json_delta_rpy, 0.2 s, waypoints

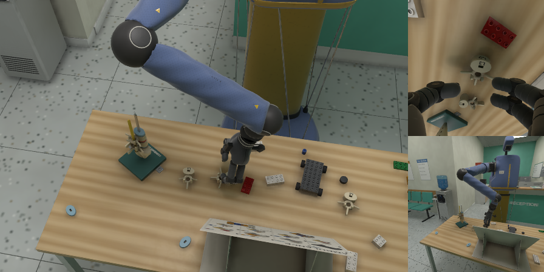R 605 -239 76, 4 -34 -94, 99 16 -1, 49, tips 0 -37 159, 15 35 160, -15 35 161. Base. Camera 1377 -248 1415, -56 -5 -83, -6 100 -1

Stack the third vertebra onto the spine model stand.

{"arm": {"position": {"x": 5.2, "y": 14.0, "z": -14.4}, "rotation": {"roll": 0.1, "pitch": -0.4, "yaw": -1.5}, "grip": 0.33, "thumb": {"thumb_x": 0.0, "thumb_y": -0.2, "thumb_z": 0.0}, "index": {"index_x": 0.0, "index_y": 0.5, "index_z": 0.1}, "middle": {"middle_x": 0.0, "middle_y": 0.1, "middle_z": -0.1}}, "base": {"forward": 0.1, "left": 0.0, "turn_left": 0.0}}
